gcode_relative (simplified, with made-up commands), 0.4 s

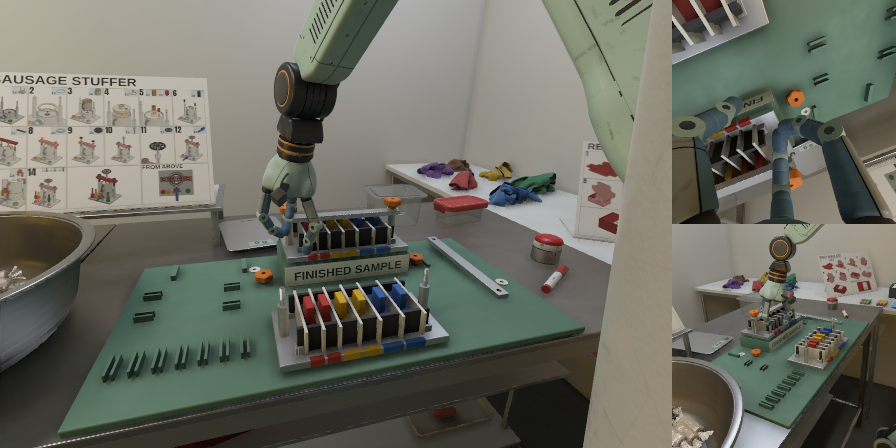R 511 135 992, 23 12 -97, 80 54 26, 31, tips 0 -60 147, 5 -2 139, -5 -2 139. Base. Camera -62 267 1225, 86 -36 -35, -38 -92 2

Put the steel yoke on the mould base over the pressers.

G91 G1 X74.2 Y55.7 Z-10.1 A-11.0 B-4.0 C2.6 S34.5
